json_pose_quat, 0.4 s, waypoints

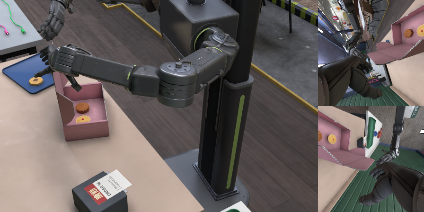R 540 -167 301, 82 18 -55, -19 98 5, 59, tips 13 3 105, 17 75 105, 3 75 105, -10 76 102, -23 77 91. L 583 44 300, 68 -48 -55, 55 83 -4, 56, tips 13 -5 105, 18 -74 106, 3 -74 105, -10 -74 102, -23 -76 91. Base. Camera 658 1143 986, -30 -72 -62, -93 38 0
{"right": {"position": [0.540, -0.167, 0.301], "rotation": [0.471, -0.073, 0.877, 0.065], "gripper": 0.059, "thumb": [0.013, 0.003, 0.105], "index": [0.017, 0.075, 0.105], "middle": [0.003, 0.075, 0.105], "ring": [-0.010, 0.076, 0.102], "little": [-0.023, 0.077, 0.091]}, "left": {"position": [0.583, 0.044, 0.300], "rotation": [0.447, 0.245, 0.847, -0.155], "gripper": 0.056, "thumb": [0.013, -0.005, 0.105], "index": [0.018, -0.074, 0.106], "middle": [0.003, -0.074, 0.105], "ring": [-0.010, -0.074, 0.102], "little": [-0.023, -0.076, 0.091]}, "base": [0.000, 0.000, 0.000]}

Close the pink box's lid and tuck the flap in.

{"right": {"position": [0.558, -0.172, 0.288], "rotation": [0.473, -0.071, 0.876, 0.064], "gripper": 0.060, "index": [0.018, 0.075, 0.105], "middle": [0.003, 0.074, 0.105], "little": [-0.024, 0.078, 0.090]}, "left": {"position": [0.601, 0.040, 0.288], "rotation": [0.449, 0.244, 0.846, -0.154], "thumb": [0.013, -0.006, 0.105], "ring": [-0.010, -0.075, 0.102], "little": [-0.024, -0.077, 0.092]}}
